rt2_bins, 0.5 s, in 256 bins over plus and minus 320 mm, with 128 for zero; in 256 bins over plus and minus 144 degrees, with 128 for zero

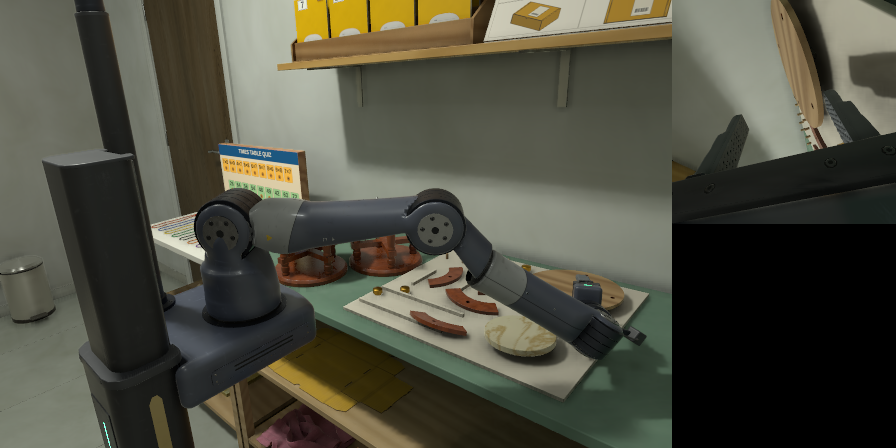R 624 -426 80, 89 41 -19, -18 -7 -98, 80. Base. Camera -372 -746 583, 65 70 -31, 72 -69 -7

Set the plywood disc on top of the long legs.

0 138 133 124 128 128 128 70 128 128 128
